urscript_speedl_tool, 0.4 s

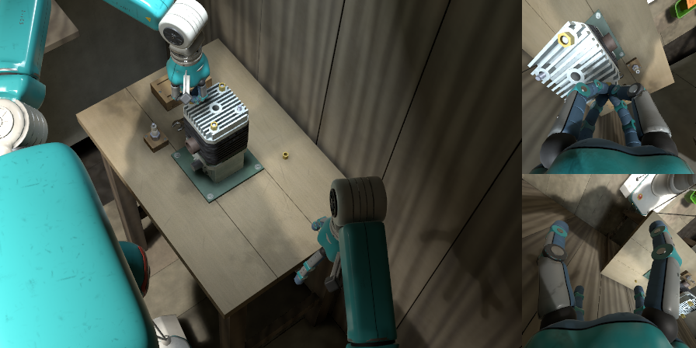R 170 1081 463, 0 100 0, -45 0 89, 126, tips 0 -73 123, 72 0 123, 0 72 123, -72 0 123. L -99 1155 855, 1 100 0, -69 1 -73, 3, tips 0 6 120, 9 0 122, 0 -10 122, -8 0 121. Base. Camera 1399, 3 86 50, 100 -4 0

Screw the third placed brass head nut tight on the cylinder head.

speedl(in_tool([0.000, 0.000, 0.000, 0.00, 0.00, 0.00]), a=5) # right
rq_move(0) # right
set_thumb([0.000, 0.000, 0.000]) # right
set_index([0.000, 0.000, 0.000]) # right
set_middle([0.000, 0.000, 0.000]) # right
set_ring([0.000, 0.000, 0.000]) # right
speedl(in_tool([-0.001, 0.000, 0.000, 0.01, -0.01, 1.07]), a=5) # left
rq_move(255) # left
set_thumb([0.000, -0.008, -0.007]) # left
set_index([-0.010, 0.000, -0.010]) # left
set_middle([0.000, 0.013, -0.010]) # left
set_ring([0.010, 0.000, -0.011]) # left
set_base([0.000, 0.000, 0.000])
